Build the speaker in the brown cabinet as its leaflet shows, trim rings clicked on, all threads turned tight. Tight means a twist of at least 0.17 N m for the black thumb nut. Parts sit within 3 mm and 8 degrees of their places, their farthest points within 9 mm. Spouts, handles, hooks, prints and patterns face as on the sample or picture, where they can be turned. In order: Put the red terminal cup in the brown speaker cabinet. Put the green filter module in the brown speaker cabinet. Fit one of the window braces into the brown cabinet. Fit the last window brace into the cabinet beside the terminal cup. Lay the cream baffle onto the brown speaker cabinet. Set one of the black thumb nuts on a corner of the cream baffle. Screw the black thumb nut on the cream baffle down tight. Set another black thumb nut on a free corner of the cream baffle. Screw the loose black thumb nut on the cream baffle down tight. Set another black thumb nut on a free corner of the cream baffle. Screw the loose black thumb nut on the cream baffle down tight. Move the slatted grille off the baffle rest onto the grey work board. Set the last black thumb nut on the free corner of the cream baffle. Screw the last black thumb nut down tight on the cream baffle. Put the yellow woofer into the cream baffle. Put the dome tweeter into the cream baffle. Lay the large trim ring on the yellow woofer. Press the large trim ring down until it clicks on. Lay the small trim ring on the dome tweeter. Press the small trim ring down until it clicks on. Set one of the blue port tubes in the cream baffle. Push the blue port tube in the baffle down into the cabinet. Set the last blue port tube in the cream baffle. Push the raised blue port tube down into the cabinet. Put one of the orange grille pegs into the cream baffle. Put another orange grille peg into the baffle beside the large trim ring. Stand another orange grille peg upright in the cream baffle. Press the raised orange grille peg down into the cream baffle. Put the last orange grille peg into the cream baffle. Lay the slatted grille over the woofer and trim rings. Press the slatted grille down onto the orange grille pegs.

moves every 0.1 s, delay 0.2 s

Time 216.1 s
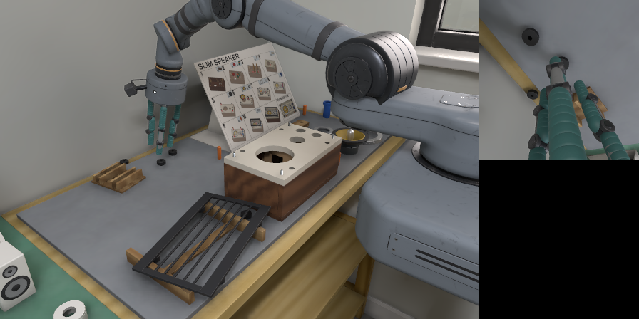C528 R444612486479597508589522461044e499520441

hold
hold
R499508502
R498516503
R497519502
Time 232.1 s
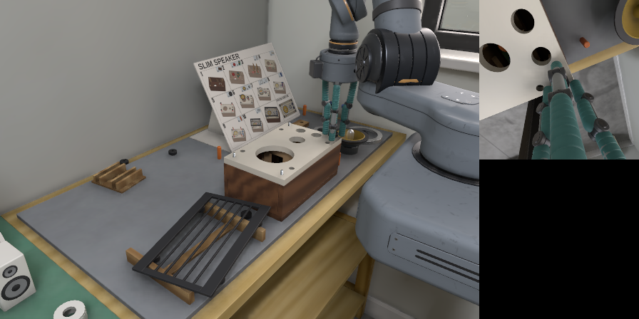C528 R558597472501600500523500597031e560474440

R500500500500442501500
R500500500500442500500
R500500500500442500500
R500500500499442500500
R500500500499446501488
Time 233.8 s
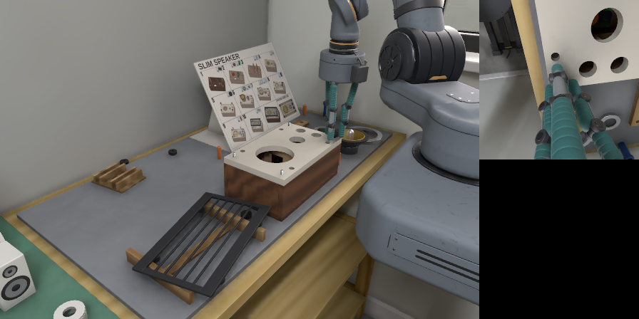C528 R558597472500600500400500504023e566474441

R500500500500557499500
R500500500500557499500
R500500500500557499500
R500500500500558499500
R500500500500558499500
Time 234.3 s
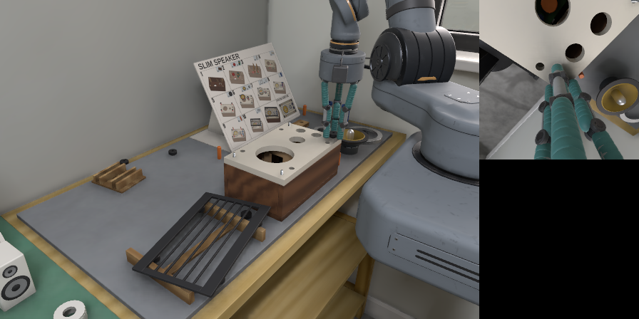C528 R559597472500600500440500580023e564474441

R500500500500558499500
R500500500500557499500
R500500500500557499500
R500500501500557499500
R500500501500558499500
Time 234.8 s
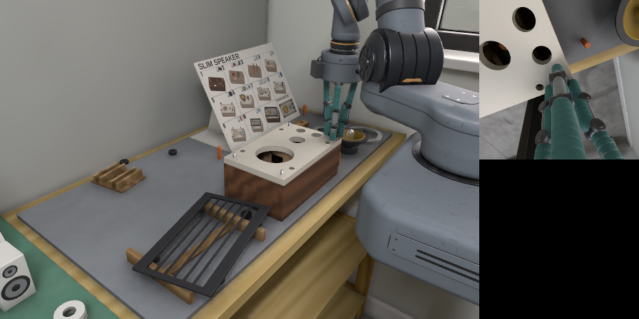C528 R559597472500600500541500591023e561474440

R500500501500558499500
R500500501500558499500
R500500501500558499500
R500500501500558499500
R500500501500557499500
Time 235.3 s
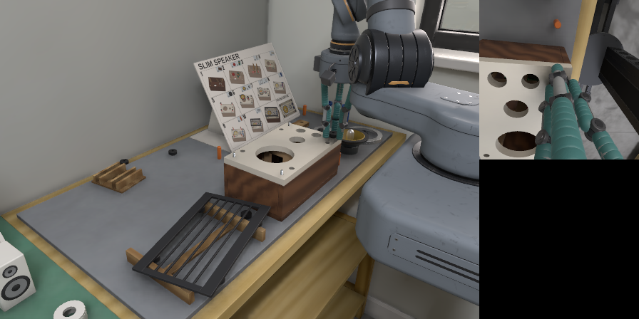C528 R559597472500600500600500507023e559475438

R500500501500558499500
R500500501500558499500
R500500501499557499500
R500500501499557499500
R500500500500557499500
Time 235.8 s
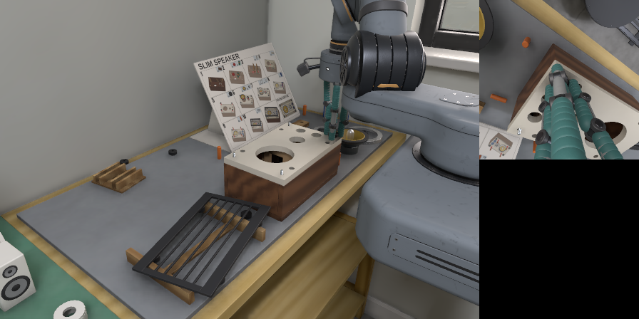C528 R559597472500600500553500415023e556476437

R500500500500558499500
R500500500500558499500
R500500500500558499500
R500500500500557499500
R500500500500557499500
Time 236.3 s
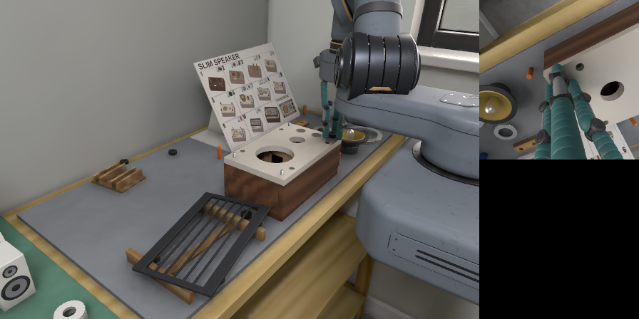C528 R559597472499600500451500413023e555478435

R499500500499554499510
R499500500499538499508
hold
R500500500500482499500
R501500500500455500500
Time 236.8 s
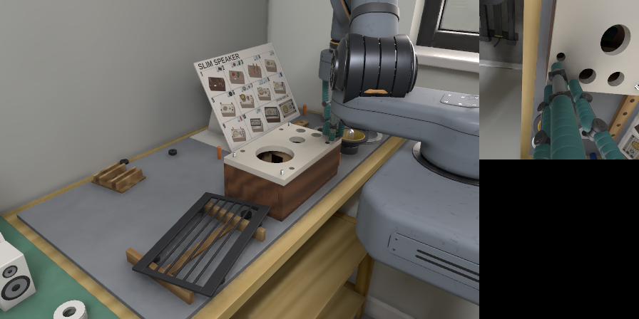C528 R558597472500600500402500481031e554479434

R501500500500444500500
R500500500500442501500
R500500500500442501500
R500500500500442501500
R500500500500442500500
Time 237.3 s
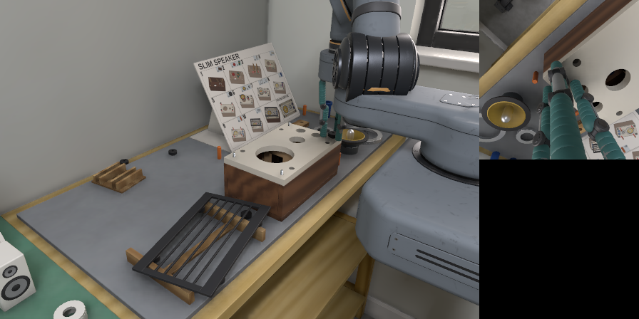C528 R559597472500600500450500413031e554478435

R500500499500442500500
R500500500500442501500
R500500500499442501500
R500500500500442501500
R500500500500442501500
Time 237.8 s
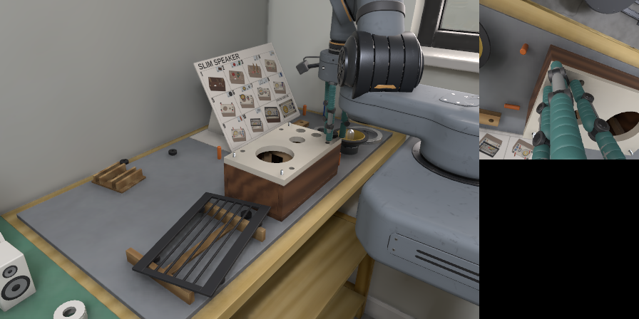C528 R559597472500600500553500415031e556477436

R500500500500442500500
R501500500500442500500
R500500500499442501500
R500500500499442501500
R500500500500443501500
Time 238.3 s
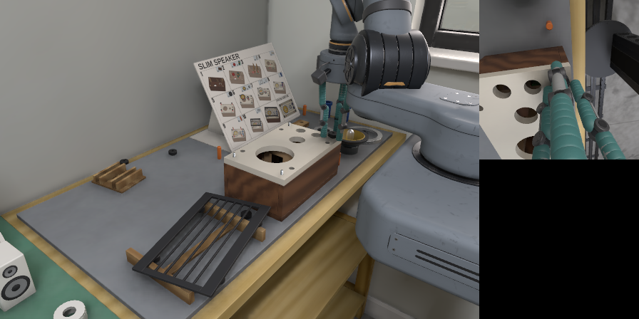C528 R559597472501600500600499507031e557475438

R500500500500443501500
R500500499500442500500
R500500500500442500500
R500500500500442501500
R501500500499442501500
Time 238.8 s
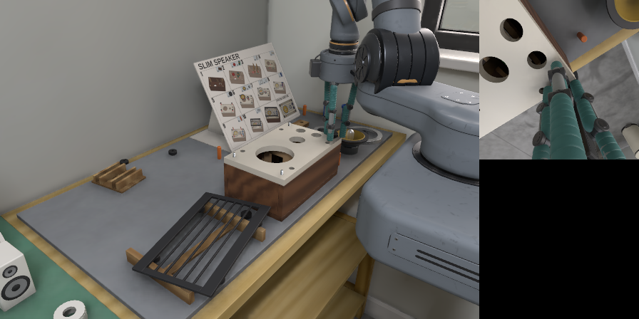C528 R558597472500600500542499591031e560474439

R501500500499442500500
R500500500500442500500
R500500500500442501500
R500500500500443501500
R500500500500442501500
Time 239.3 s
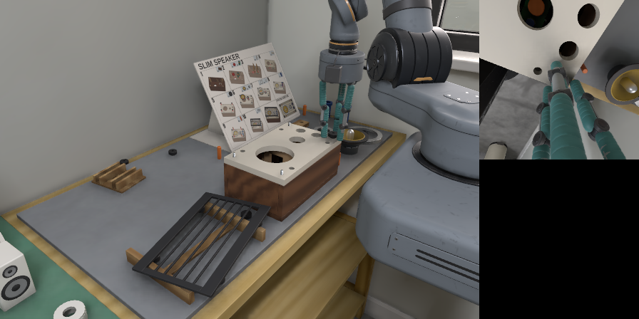C528 R559597472501600500439500580031e563474441

R500500500500445500488
R500500500500463500500
R500500500499482500500
hold
R501500500500499500500
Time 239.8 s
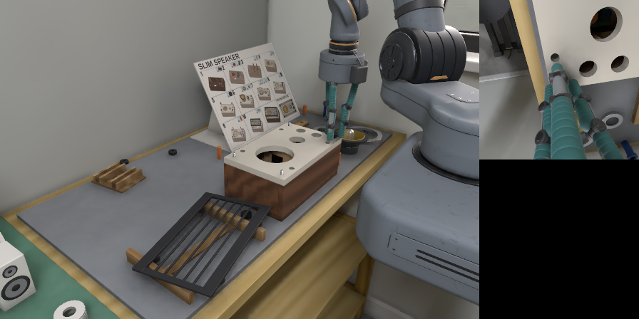C528 R558597472500600500400500505024e566474441

R500500500500500500495
hold
hold
R500500501500524500500
R500500501500548500500
R500500501501557500500
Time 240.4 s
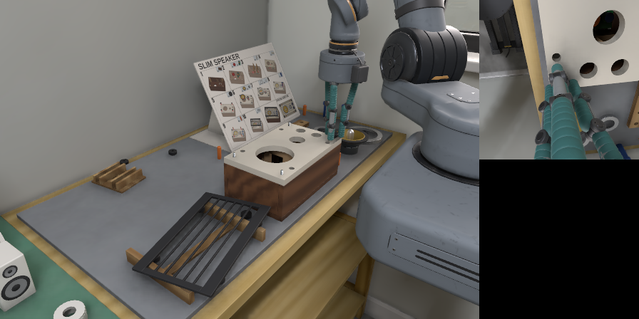C528 R558597472500600500400500502023e566474442

R500500501501558499500
R500500501500558499500
R500500501500558499500
R501500500500558499500
R501500500500557499500
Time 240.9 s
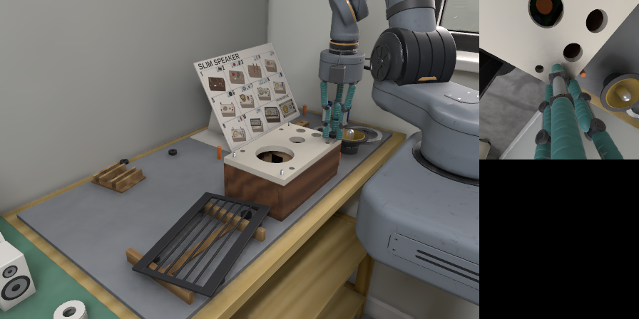C528 R558597472500600500447500585023e564474441

R500500500500557499500
R500500500500558499500
R500500500500558499500
R500500500500557499500
R500500500499557499500
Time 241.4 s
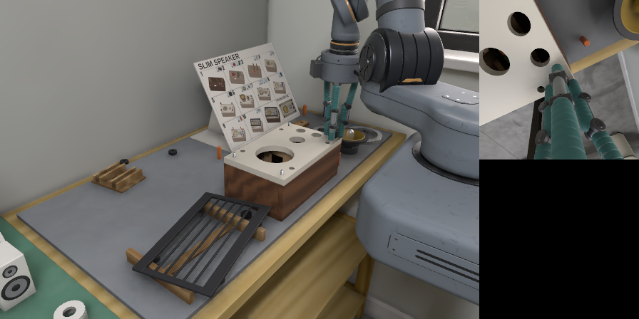C528 R558597472499600500549500587023e561474440

R500500500499558499500
R500500500499558499500
R500500500499557499500
R500500500500558499500
R500500500500558499500
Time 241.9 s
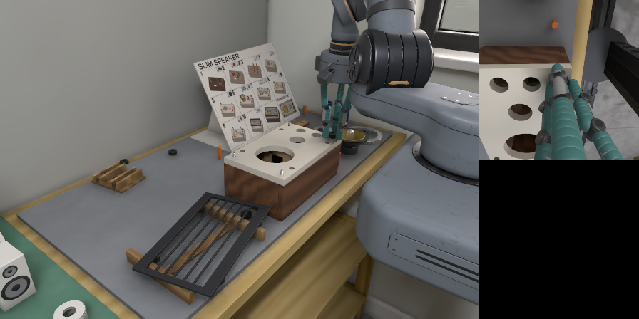C528 R559597472500600500600500498023e559475438

R499500500500558499500
R499500500500555499500
R499500500500542499500
R499500500500527499500
R499500500500520499500
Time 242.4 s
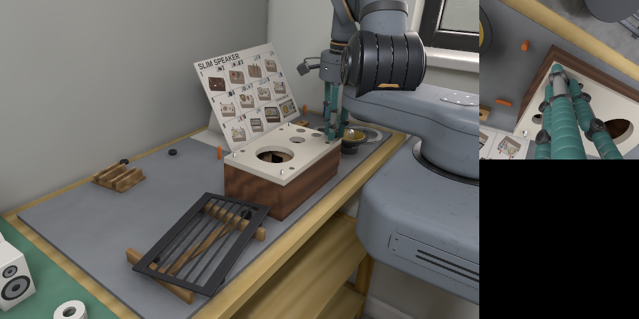C528 R559597472500600500547500412023e556477437

R499500500500519500500
R499500500500519500500
R499500500500521499500
R499500500500535499500
R499500500500549499500
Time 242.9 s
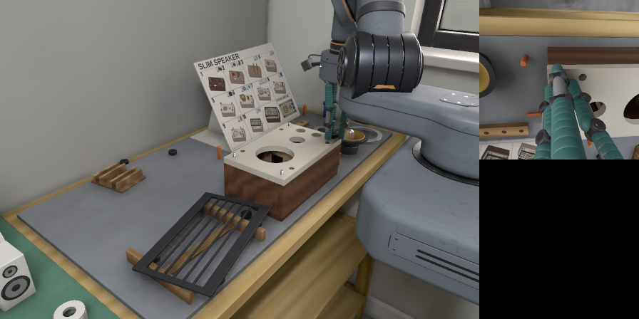C528 R559597472500600500506500400023e556477436

R499501500500556499500
R499501501500558499500
R499501501499558499500
R499501501499554499510
R499501501500537499508
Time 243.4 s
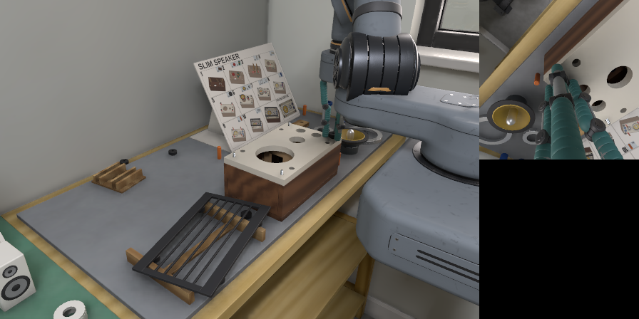C528 R559597472500600501427500431023e554478435

hold
R499500500499483500500
R500499500499456500500
R501500500500443501500
R500500500500441501500
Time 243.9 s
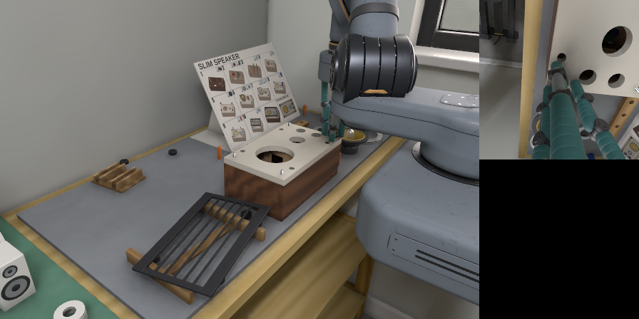C528 R558597472500600500405500469031e554479434

R500500500500442501500
R500500500500442500500
R500500500500442500500
R500500500500442501500
R501500500500443501500
